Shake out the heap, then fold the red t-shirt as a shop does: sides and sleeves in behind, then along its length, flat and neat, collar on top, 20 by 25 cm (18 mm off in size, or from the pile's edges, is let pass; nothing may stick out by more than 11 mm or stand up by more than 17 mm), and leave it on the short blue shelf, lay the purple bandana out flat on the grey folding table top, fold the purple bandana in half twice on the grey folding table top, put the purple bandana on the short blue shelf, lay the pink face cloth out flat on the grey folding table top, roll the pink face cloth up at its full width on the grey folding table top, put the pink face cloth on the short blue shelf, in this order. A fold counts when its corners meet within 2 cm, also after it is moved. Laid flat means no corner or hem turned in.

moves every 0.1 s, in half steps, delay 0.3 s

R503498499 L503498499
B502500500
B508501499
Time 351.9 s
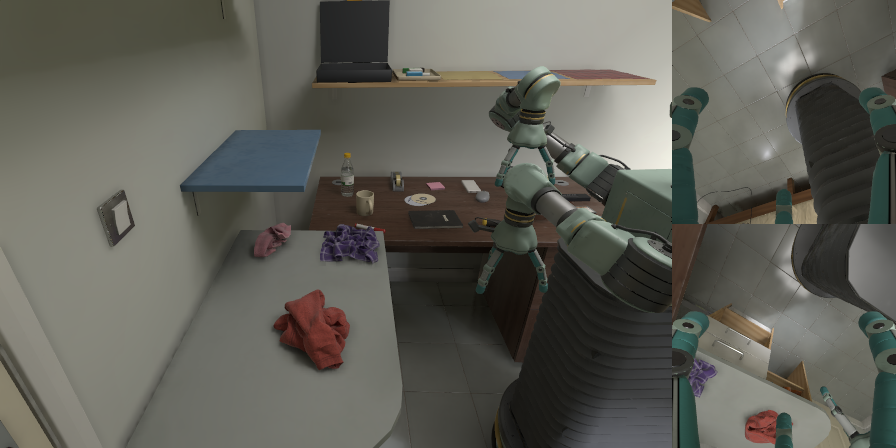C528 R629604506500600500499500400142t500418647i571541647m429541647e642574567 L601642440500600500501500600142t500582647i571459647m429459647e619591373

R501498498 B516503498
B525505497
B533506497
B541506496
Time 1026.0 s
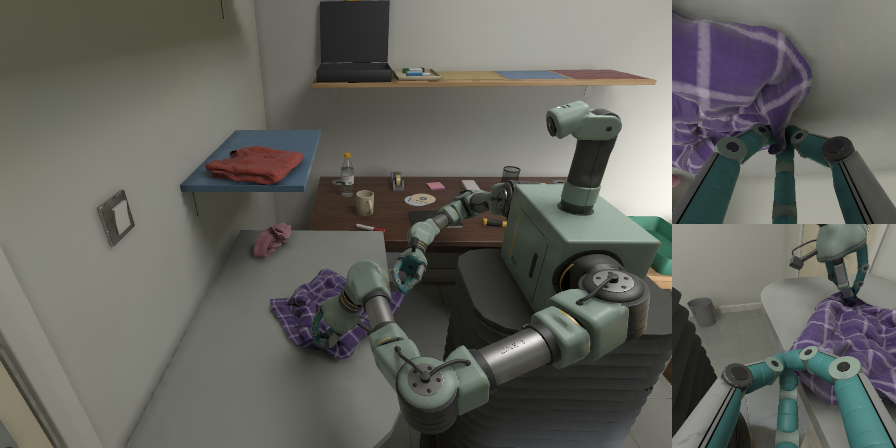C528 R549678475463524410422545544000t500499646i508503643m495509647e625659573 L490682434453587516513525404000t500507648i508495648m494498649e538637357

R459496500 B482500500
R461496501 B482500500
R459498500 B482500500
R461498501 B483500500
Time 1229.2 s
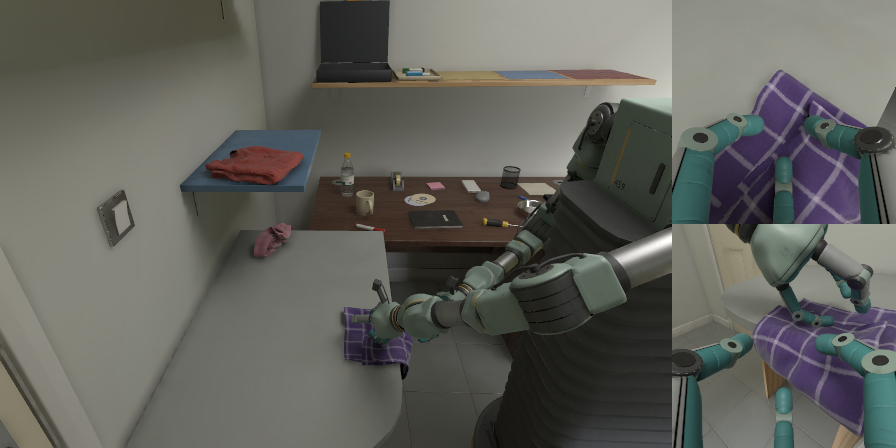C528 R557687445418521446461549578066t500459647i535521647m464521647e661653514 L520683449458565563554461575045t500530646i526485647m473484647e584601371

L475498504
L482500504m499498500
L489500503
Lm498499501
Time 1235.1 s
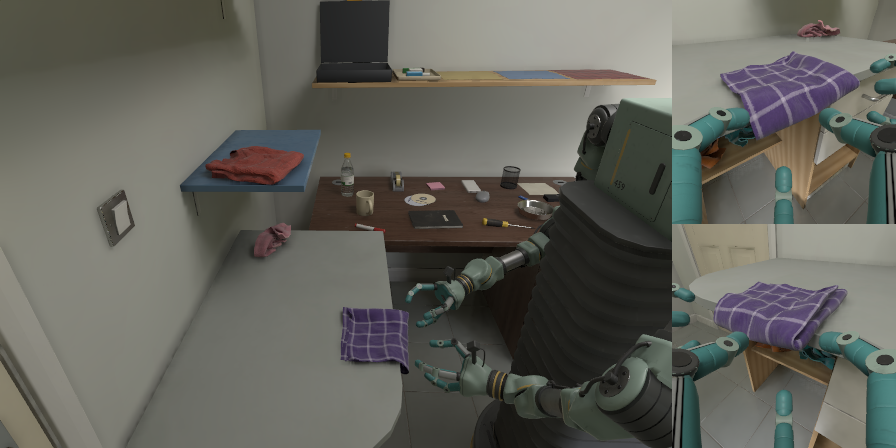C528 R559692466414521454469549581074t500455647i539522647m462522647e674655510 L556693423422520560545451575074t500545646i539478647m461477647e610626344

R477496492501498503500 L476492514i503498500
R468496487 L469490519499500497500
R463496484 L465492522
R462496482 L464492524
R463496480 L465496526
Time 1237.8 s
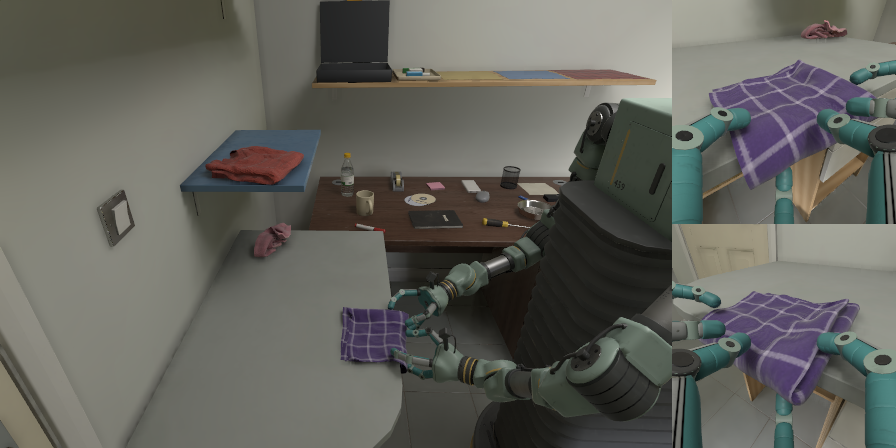C528 R546691460414520453467549581070t500457647i537521647m462522647e661655503 L543691431422521559544451575070t500543647i538479647m463478647e604625354

Rt500506500i495497500m505497500 L502496501t500495500i495503500m505502500
Rt500506500i495497500m505497500 Lt500495500i495503500m505503500
R503496499t500506500i495497500m505497500 L502494501t500495500i495503500m505503500
Rt500506500i495497500m505497500 L503494499t500495500i495503500m505503500
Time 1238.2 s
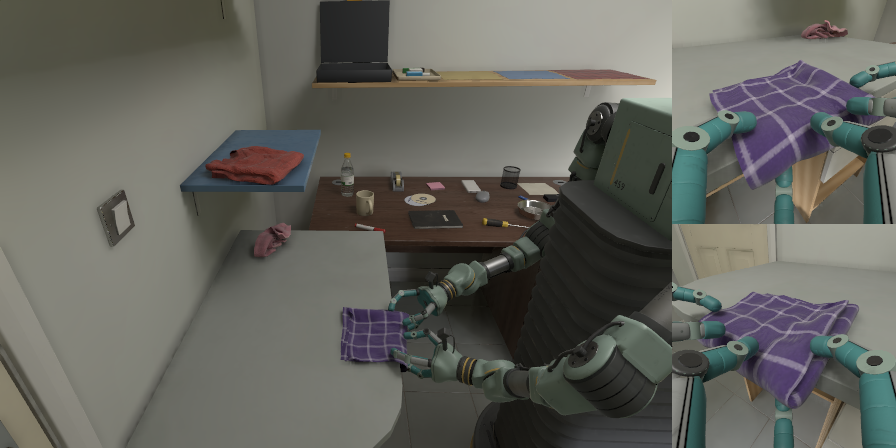C528 R545691460414520453467549581055t500466647i531517647m468518647e660655503 L542691431422521559544452575056t500536647i532481647m469482647e603625354

R503494499t500506500i495497500m505497500 Lt500495500i495503500m505503500
Rt500506500i495497500m505497500 L503494499t500495500i495503500m505503500
R504494502t500506500i495497500m505497500 Lt500495500i495503500m505503500
Rt500506500i494497500m505497500 Lt500495500i495503500m505503500
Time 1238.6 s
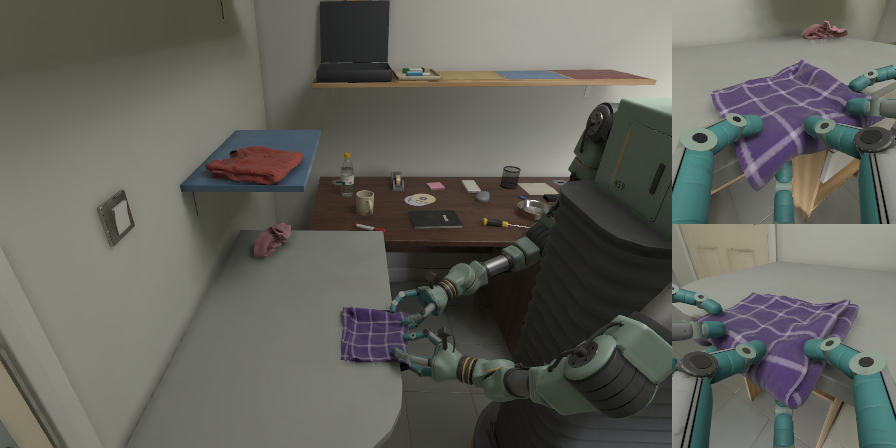C528 R545691459414520453467549581042t500472647i526515647m474515647e660655503 L542691432422521559544451575045t500530647i526485647m474485647e603625354

R504494502t500506500i494497500m505497500 L504494500t500495500i495503500m505503500
R503494499t500506499i494497499m505497499 Lt500495500i495503500m505503500
R503494499t500506499i494497499m505497499 L504494500t500495500i495503500m505503500
R505494498t500506500i495497500m505497500 L504494500t500495500i495503499m506503499
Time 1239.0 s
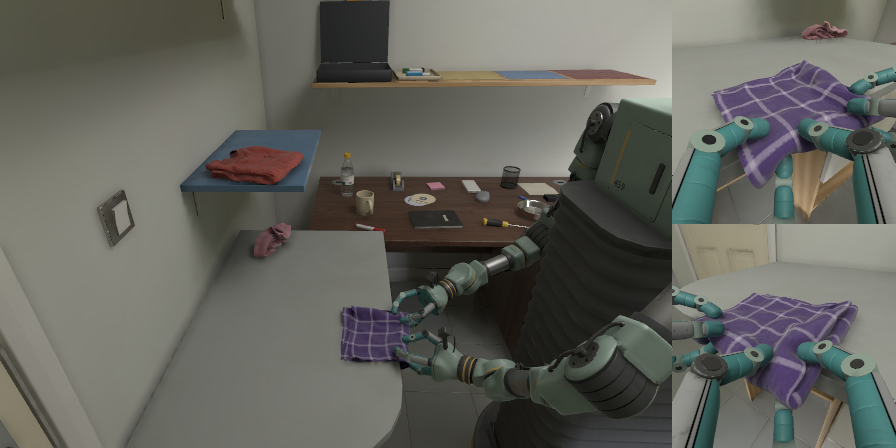C528 R545691460414521453467549581027t500481647i519511647m480511647e660655504 L542691431422521559544451575030t500523647i520488647m480488647e603624354

Rt500505500i495497500m504498500 Lt500495500i495503499m506503499
Rt500505500i495497500m504498500 L504494500t500495500i495503500m506503499
R504494500t500506500i495497500m505497500 Lt500495500m506503499
Rt500506499i494497499 L504494500t500494500i495502500m506504499
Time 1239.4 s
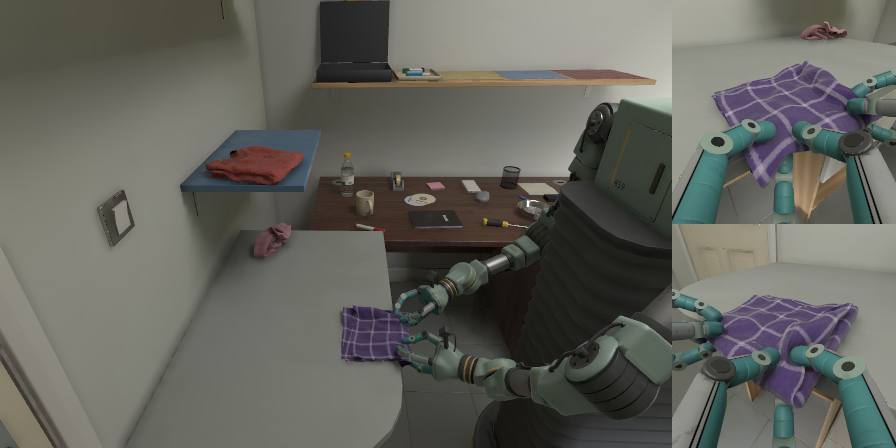C528 R546690460414520453467549581013t500488647i513508647m485508647e660655505 L543690432422521559544451575019t500517647i515492647m485491647e603624353

R504494500t500507499i494496499m506497499 Lt500494500i494503500m507504499
Rt500508499i494496499m507496499 L504494500t500494499i494503499
R504496500t500503499i494495499 Lt500493499i494503499m508504498
Rt500506498i496497498m504497498 L504496500t500492499i494503499m504502498
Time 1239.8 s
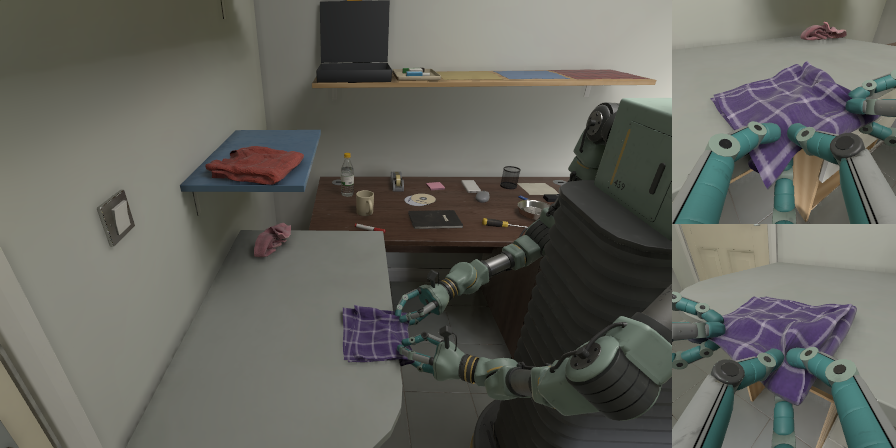C528 R546690459414520453467549581006t500491648i509506648m488507648e661655505 L543690432422521559544451575010t500512647i510494647m487493648e603624353

R504496502t500512494i489492493m511493493 Lt500497499i494503499
Rt500517491i483489488m517490489 L504496500t500496498i496502498m506503497
Rt500520489i479487485m521488486 Lt500490495i490506494m513507494
Lt500485492i485509489m519510489
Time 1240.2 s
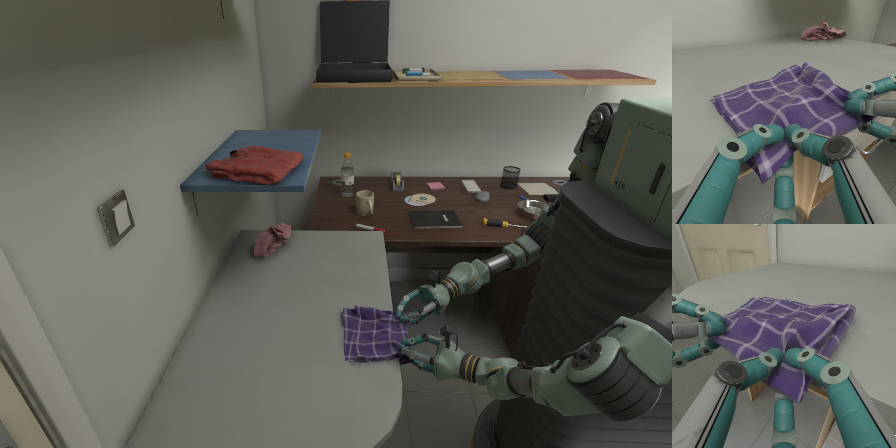C528 R546690459414521453467549581004t500491649i508505649m489506649e661655506 L544690432422521559544451575005t500509649i507495649m488493649e603624353

R502496501 Lt500482490i480512486m523512486
hold
hold
R502496501 L504496497
hold
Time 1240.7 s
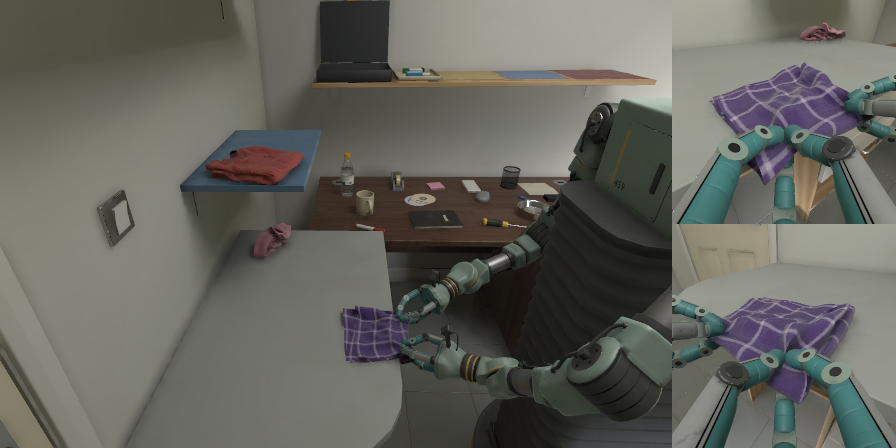C528 R546690459414520453467549581002t500493649i507506648m491506648e661654506 L544689432422521559544451575003t500508648i506496648m488494649e603624353

hold
Lm523512486
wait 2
R494480494504498497500 L501488498499500497500
R496472495505498496500 L500480500497500494500
R496458498504496493500 L498468499493500492500
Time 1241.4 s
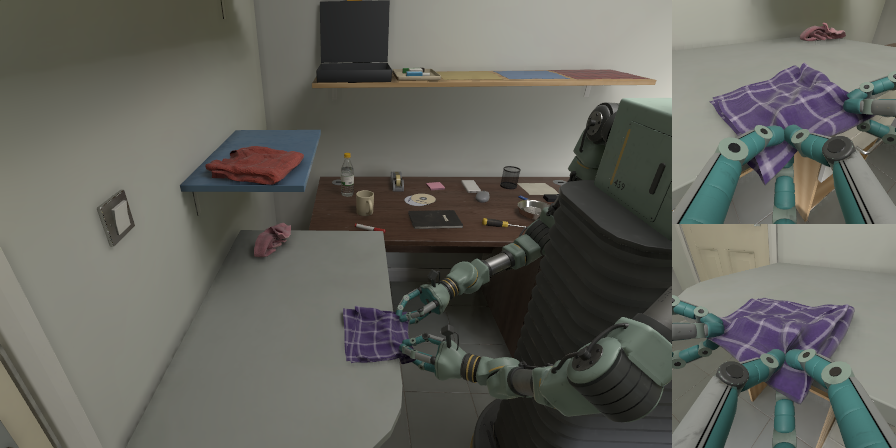C528 R546689459414520453467549581002t500493649i507506648m491506648e661654506 L544689432422521559544451575003t500508648i506496648m488494649e603624352

R503464506504496489500 L497462501492500489500
R502462508508494486500 L497456501491500488500
R501460507512494482500 L496450500490500485500
R496450503513492480500 L494444499488502484500
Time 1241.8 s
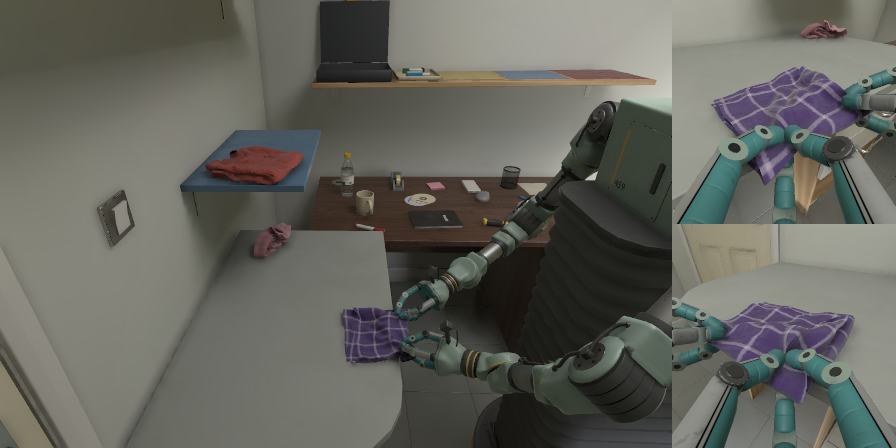C528 R545686458415523452467548582002t500493649i507506648m491507648e653649520 L544687431423524559543451576003t500508648i506496648m488494649e602622350

R491438504513492480500 L489434499488502484500
R485428503512492482500 L485426499488500484500
R479422505510492485500 L478418499490500485500
R473418504509492487500e410386526 L471416498491500488500
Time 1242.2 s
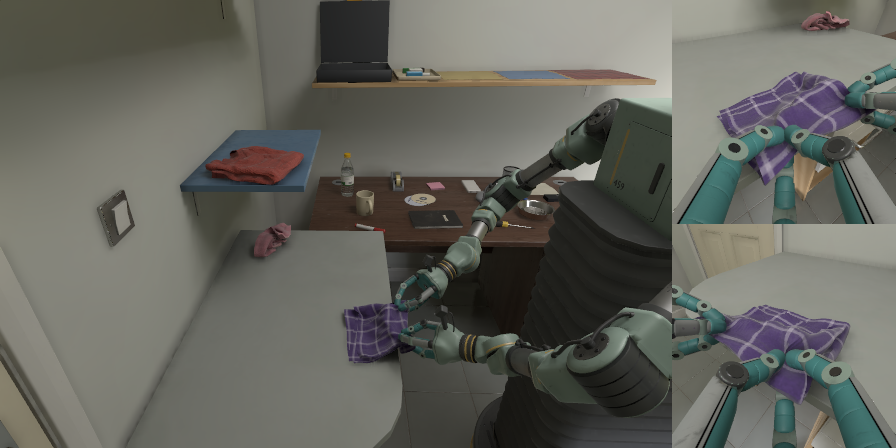C528 R545678459420534451469547583002t500493649i507506648m491506648e636634537 L543679432425535557539453579003t500508648i506496648m488494649e597613347

R469416503509494487500e411378517 L467416498491500488500
R466414504509494487500e416374511 L464418499491500488500
R467414502506496489500e431386506 L466416500i482511487
R468416505e443392503 L468416501496500495500
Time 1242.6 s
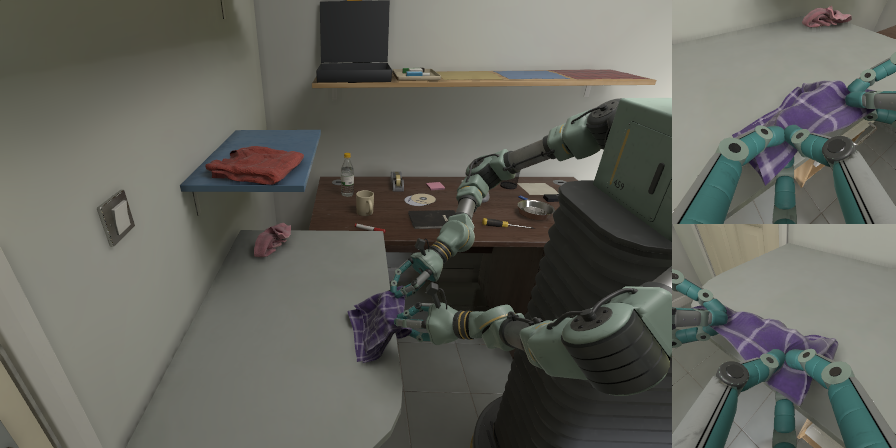C528 R541666460425544450470544584002t500493649i507506648m490506648e622617544 L539666432429544555535455582003t500508648i506496648m488494649e591599344

R470416504502498496500 L470418502496498498500
R470414509 L469416503
R472412510 L469416506
R471414511 L470416509
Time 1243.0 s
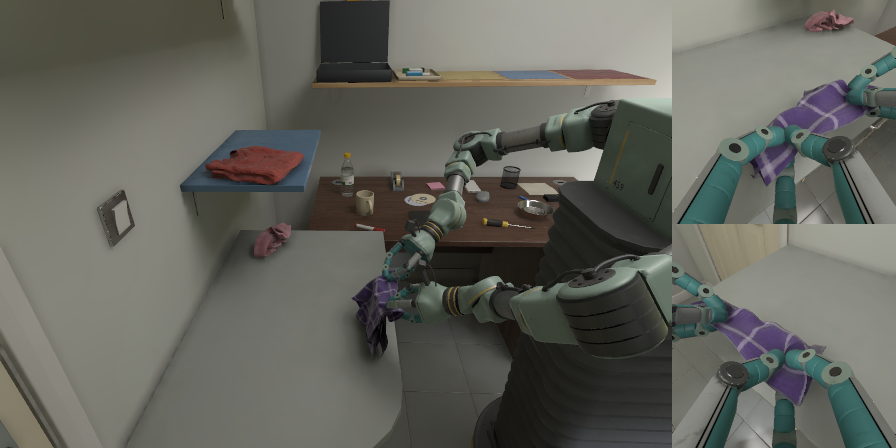C528 R535653461429550450471543585002t500493649i507506648m490506648e610598546 L533653433431549554534456583003t500508648i505496648m488495649e586584345

R475424512 L473426508
R479438509 L478440506
R488458505 L486460501
R495476502
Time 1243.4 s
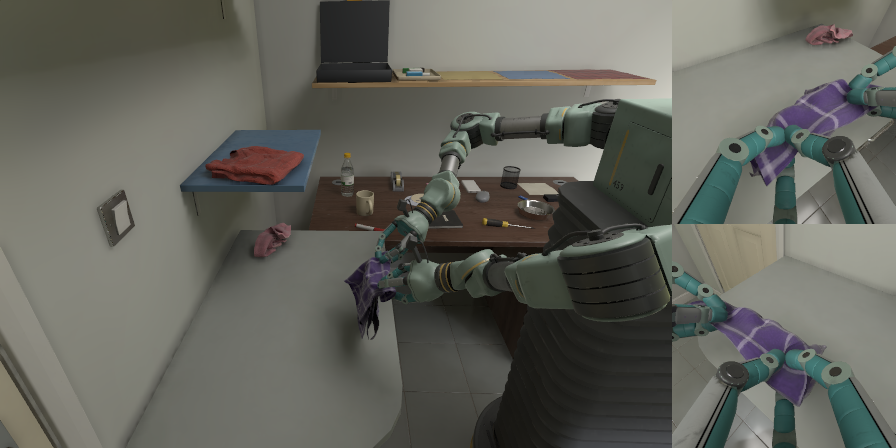C528 R530640463429551451471543585002t500493649i507506648m490506648e605583547 L528640435431550553533456584003t500508648i505496648m488495649e583572347

hold
hold
hold
hold
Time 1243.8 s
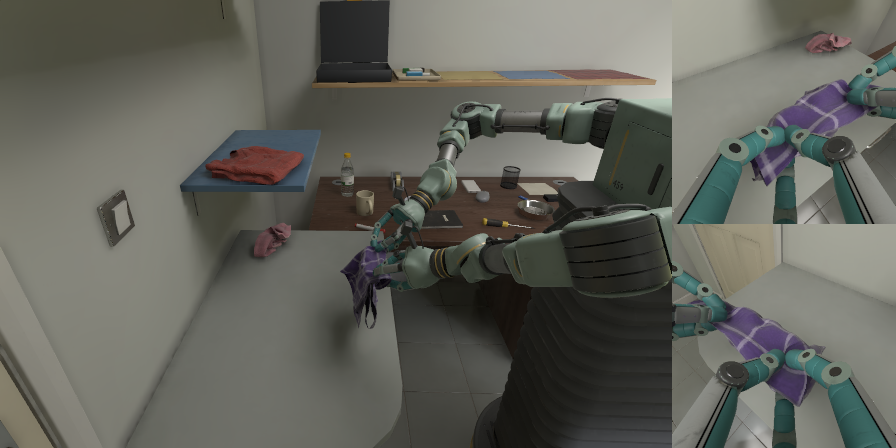C528 R528634464429551451471543585002t500493649i507506648m490506648e604575548 L526634436431550553533456584003t500508648i505496648m488495649e582565348

hold
hold
hold
hold
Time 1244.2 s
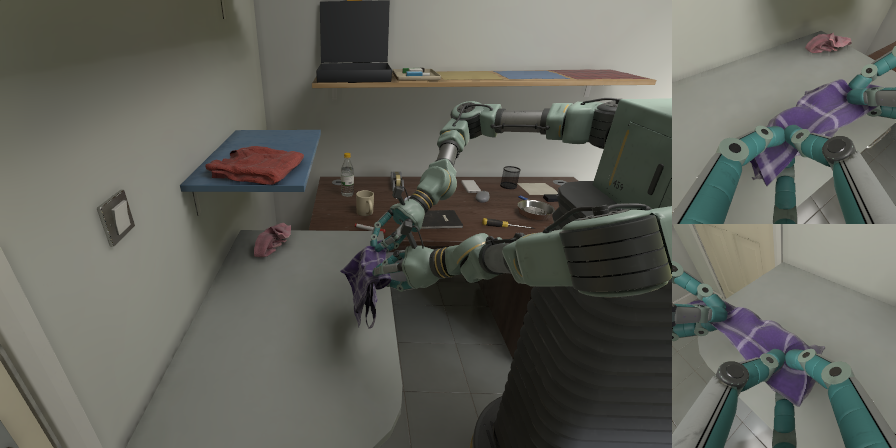C528 R528634464429551451471543585002t500493649i507506648m490506648e604575548 L526633436431550553533456584003t500508648i505496648m488495649e582564348

hold
hold
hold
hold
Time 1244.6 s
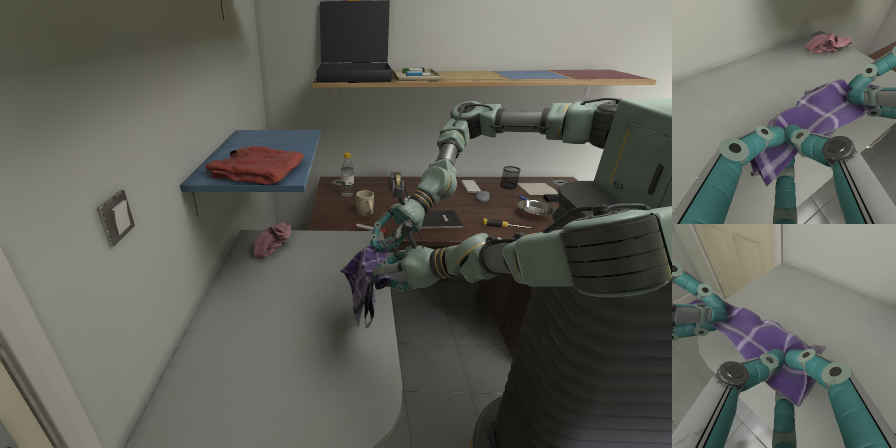C528 R528633464429551451471543585002t500493649i507506648m490506648e604575548 L526633436431550553533456584003t500508648i505496648m488495649e582564348

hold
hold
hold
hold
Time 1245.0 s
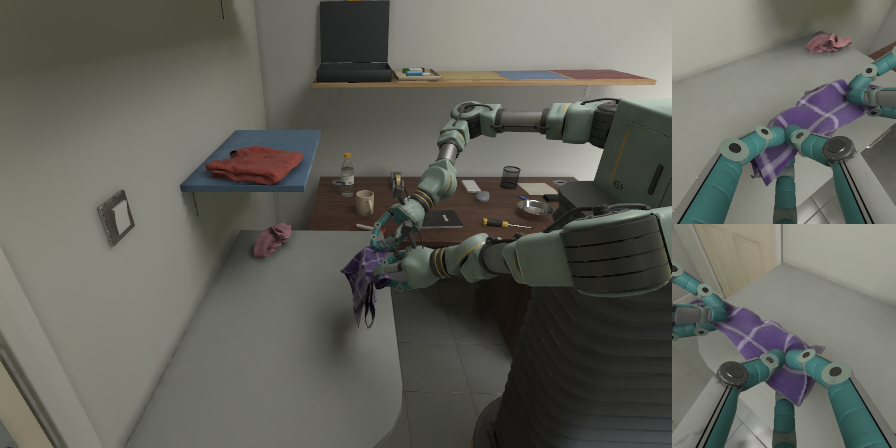C528 R528634464429551451471543585002t500493649i507506648m490506648e604575548 L526633436431550553533456584003t500508648i505496648m488495649e582564348

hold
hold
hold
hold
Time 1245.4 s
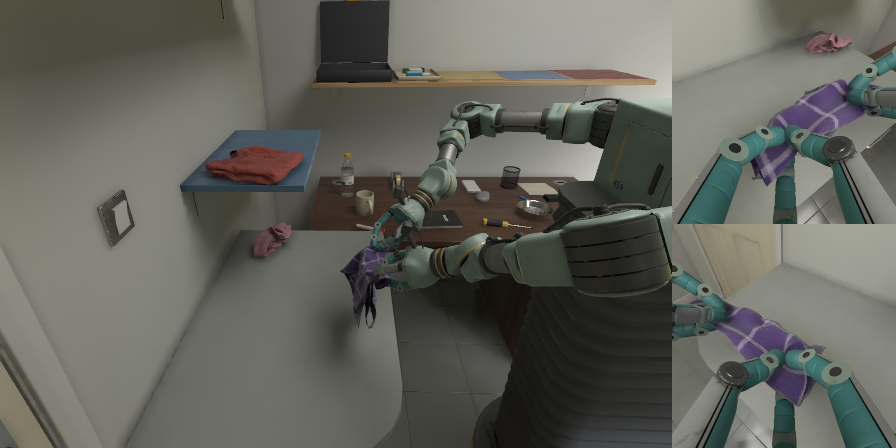C528 R528633464429551451471543585002t500493649i507506648m490506648e604575548 L526633436431550553533456584003t500508648i505496648m488495649e582564348

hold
R499480502499498502500 L498482499
R495460509498498504500 L495464504501498503500
R489434517497498505500e502450508 L491436513502494505500
R485416524496496507500e505434512 L487418520503492506500
R481404526496496507500 L484404525502492508500
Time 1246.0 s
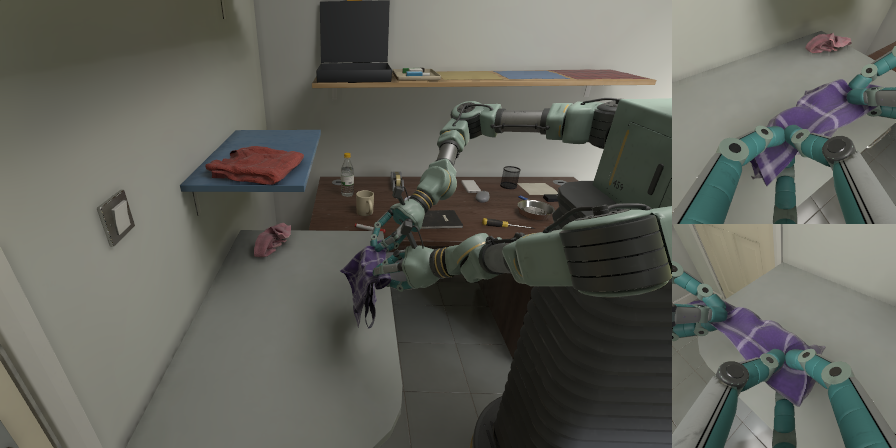C528 R528633464430551450471543585002t500493649i507506648m490506648e604575548 L526633436431550553533456584003t500508648i505496648m488495649e582564348

R480398528495496509500 L484400525502492508500
R480396528495496509500 L484398525502492508500
R480398528496496507500 L484400525505490507500
R478396527496496507500 L483398527505490507500
